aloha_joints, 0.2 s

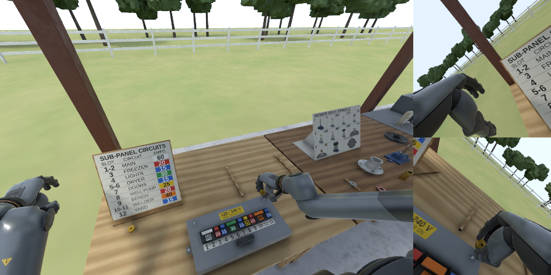R joints -21 101 -30 125 3 -24 93, 420 -380 105, 1 0 -100, 100 0 1, 17, tips 16 28 123, 25 61 125, 6 62 124, -14 42 56. L joints -4 19 4 133 1 -75 22, 521 361 272, 33 11 -94, -90 -24 -35, 69, tips 17 -4 124, 27 -89 125, 6 -89 124, -13 -40 67. Torso joints 798. Base. Camera 132 -26 707, 76 -24 -61, -30 -95 0
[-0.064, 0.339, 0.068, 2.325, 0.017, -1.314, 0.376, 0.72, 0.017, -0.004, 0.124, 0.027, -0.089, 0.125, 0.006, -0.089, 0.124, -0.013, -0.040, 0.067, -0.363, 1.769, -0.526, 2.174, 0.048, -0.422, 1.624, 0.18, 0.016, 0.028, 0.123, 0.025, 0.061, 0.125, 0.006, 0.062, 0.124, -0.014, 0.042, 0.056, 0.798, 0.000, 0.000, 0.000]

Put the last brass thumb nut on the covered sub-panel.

[-0.062, 0.340, 0.067, 2.324, 0.016, -1.315, 0.376, 0.71, 0.017, -0.004, 0.124, 0.027, -0.089, 0.125, 0.006, -0.089, 0.124, -0.013, -0.040, 0.067, -0.535, 1.824, -0.419, 2.158, -0.120, -0.368, 1.813, 0.02, 0.019, 0.047, 0.118, 0.024, 0.050, 0.122, 0.006, 0.054, 0.121, -0.013, 0.042, 0.056, 0.798, 0.000, 0.000, 0.000]
